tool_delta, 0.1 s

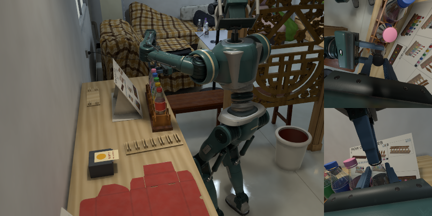R -95 766 1912, -94 0 -34, -34 0 94, 40. L -93 724 1914, 0 100 0, -96 0 -28, 30. Base. Camera 971, -2 48 88, 100 4 0

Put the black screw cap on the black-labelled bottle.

R499501501500500500495 L500501501499500500515 B500500500
